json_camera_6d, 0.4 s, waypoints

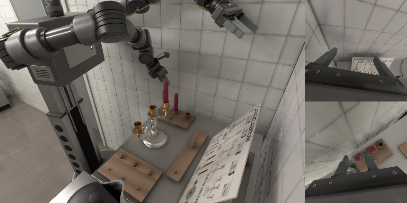R 68 -110 958, 47 55 69, 56 42 -71, 46. L 323 -242 590, 61 75 -24, -72 40 -57, 110. Camera 1507, -5 -84 -54
{"right": {"position": [0.068, -0.110, 0.958], "rotation": [0.678, -0.727, 0.112, 0.565, 0.417, -0.712], "gripper": 0.046}, "left": {"position": [0.323, -0.242, 0.590], "rotation": [0.335, -0.525, -0.783, -0.718, 0.395, -0.572], "gripper": 0.110}}

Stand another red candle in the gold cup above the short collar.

{"right": {"position": [0.072, -0.025, 1.018], "rotation": [0.674, -0.730, 0.114, 0.569, 0.415, -0.710], "gripper": 0.046}, "left": {"position": [0.323, -0.241, 0.589], "rotation": [0.335, -0.525, -0.783, -0.718, 0.395, -0.572], "gripper": 0.110}}
